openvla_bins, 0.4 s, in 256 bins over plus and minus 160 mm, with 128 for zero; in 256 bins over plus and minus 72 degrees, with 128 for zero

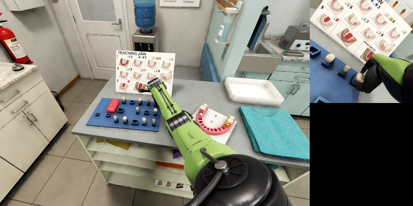R 12 -13 929, 7 75 66, 13 -67 74, 14, tips 15 27 124, 15 68 125, 7 44 73, -10 40 65. Base. Head -42 42. Camera 661, 0 -74 -67

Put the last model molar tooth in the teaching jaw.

127 119 119 128 129 127 0 128 128 128 128 128 128 128 128 126 128 129 127 128 128 128 128 128
